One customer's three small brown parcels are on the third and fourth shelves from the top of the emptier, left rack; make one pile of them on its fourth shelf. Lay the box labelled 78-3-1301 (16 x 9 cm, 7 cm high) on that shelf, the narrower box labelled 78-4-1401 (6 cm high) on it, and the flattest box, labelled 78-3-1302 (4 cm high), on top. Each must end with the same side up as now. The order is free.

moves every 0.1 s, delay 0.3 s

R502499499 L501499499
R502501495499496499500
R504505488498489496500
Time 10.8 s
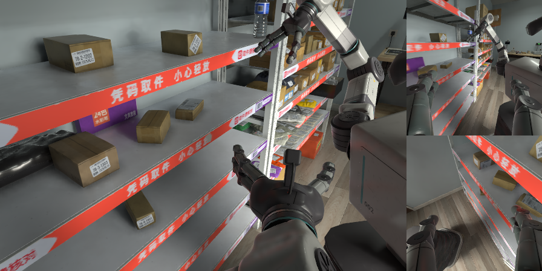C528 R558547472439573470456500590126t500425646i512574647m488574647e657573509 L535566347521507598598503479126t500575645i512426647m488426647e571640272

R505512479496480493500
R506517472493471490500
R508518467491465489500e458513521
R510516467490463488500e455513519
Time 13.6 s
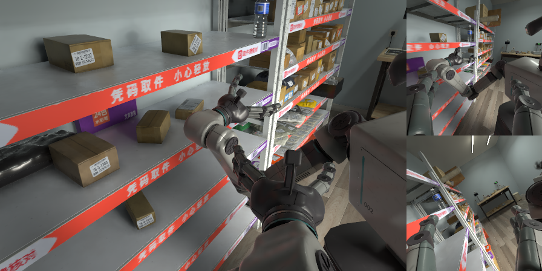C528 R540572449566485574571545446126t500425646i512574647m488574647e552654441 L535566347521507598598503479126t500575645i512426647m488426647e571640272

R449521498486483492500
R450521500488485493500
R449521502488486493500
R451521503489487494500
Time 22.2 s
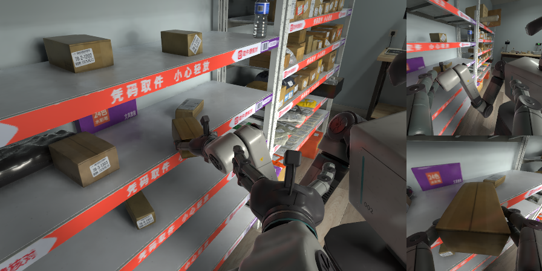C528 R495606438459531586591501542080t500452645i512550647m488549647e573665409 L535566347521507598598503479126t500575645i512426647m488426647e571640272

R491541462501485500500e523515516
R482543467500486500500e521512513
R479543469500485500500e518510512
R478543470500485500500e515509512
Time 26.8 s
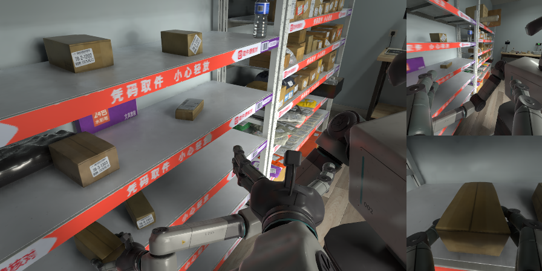C528 R426684402417529548550500587080t500452645i512550647m488548647e560660419 L535566347521507598598503479126t500575645i512426647m488426647e571640272

R502498501500500500500
hold
hold
hold
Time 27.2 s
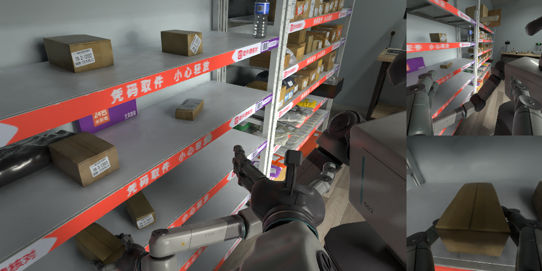C528 R426686402417529548550500587080t500452645i512549647m488549647e560659419 L535566347521507598598503479126t500575645i512426647m488426647e571640272

hold
R501498501
Rt500524498i500475497m500476498
Rt500508500i500492500m500492500
Rt500499500i500501500m500501500
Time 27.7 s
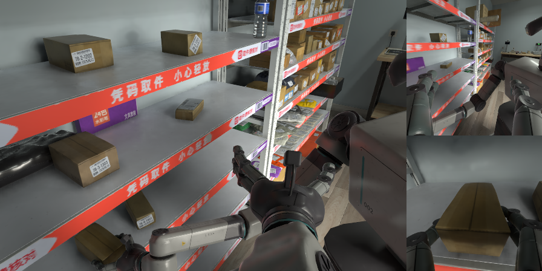C528 R426686402417530548550500587080t500452645i512549647m488548647e560660419 L535566347521507598598503479126t500575645i512426647m488426647e571640272

Rt500499500i500501500m500501500
Rt500499500i500501500m500501500
Rt500499500i500501500m500501500
Rt500495500i500505500m500505500
Rt500488500i500512500m500511500
R501498501500501500500t500488500m500511500
Rt500493500i500505500m500506500
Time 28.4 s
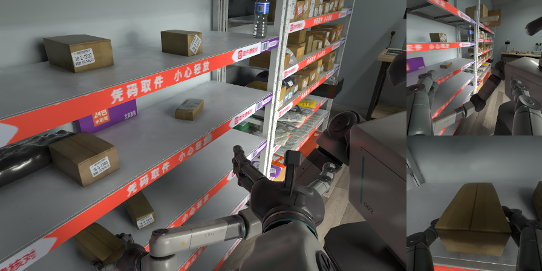C528 R426685402417529548550500587087t500448645i512553647m488552646e560659419 L535566347521507598598503479126t500575645i512426647m488426647e571640272

hold
hold
hold
hold
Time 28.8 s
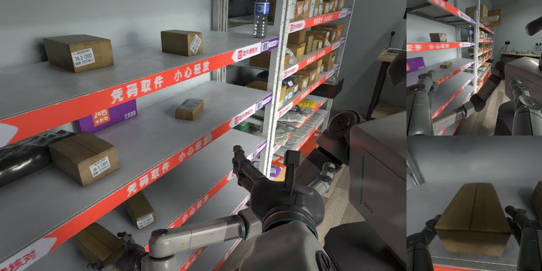C528 R426685402418529548551500586109t500437645i512563647m488562647e560659418 L535566347521507598598503479126t500575645i512426647m488426647e571640272

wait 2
R510498496t500495500i500505500m500506500
R519498491t500492501i500511500m500511500
R529498485499499500500t500490500m500510500
R532496484
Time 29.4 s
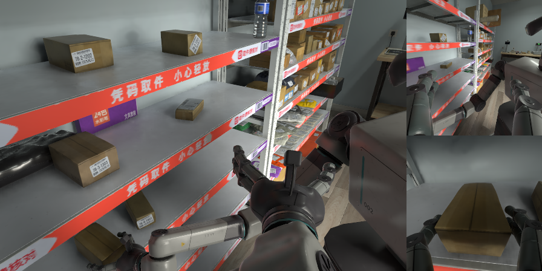C528 R426685402418529548551500586110t500436645i512563647m488563647e560659418 L535566347521507598598503479126t500575645i512426647m488426647e571640272

R536496486501502500500
R538495493502505501500
R539495506503511503500e518511498
R539494520503516504500e516509500
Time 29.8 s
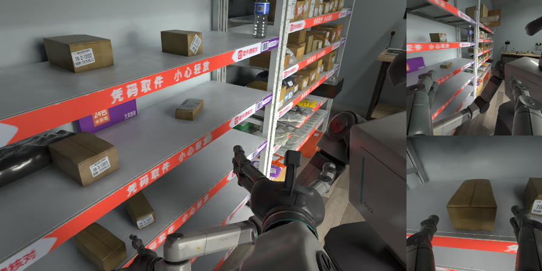C528 R437685396417530547550501587126t500425645i512574647m488574647e568665418 L535566347521507598598503479126t500575645i512426647m488426647e571640272

R539493528504519505500e513507499
R538493532504520505500e512505498
R532493536504520504500e506502500
R522492541503520504500e498499501
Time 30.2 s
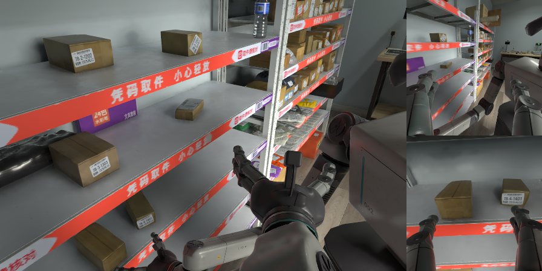C528 R453683400425525561563499578126t500425645i512574647m488574647e577671417 L535566347521507598598503479126t500575645i512426647m488426647e571641272

R503494544501516502500e487495504
R485496540499510500500e478491505
R479497531498506499500
R484497519498502499500
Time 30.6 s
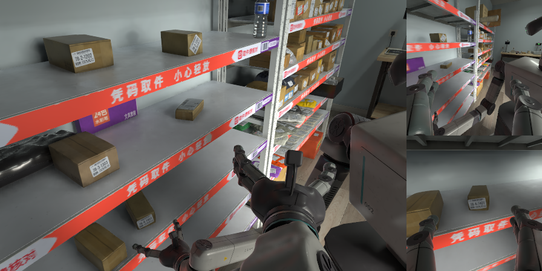C528 R465680415443518580581500558126t500425645i512574647m488574647e582673418 L535566347521507598598503479126t500575645i512426647m488426647e571640272

R492498508
hold
hold
hold
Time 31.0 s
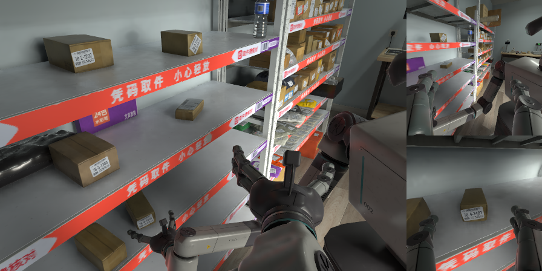C528 R457680426448521583585500553126t500425645i512574647m488574647e575670420 L535566347521507598598503479126t500575645i512426647m488426647e571640272

R498502506498500499500t500503500i500497500m500497500
R494506513497501498500t500509500i500492500m500492500
R489510519496501497500t500512500i500489499m500488500
R487511522496500497500t500511500i500490499m500489500
R488509522496500498500t500508500i500491500m500491500
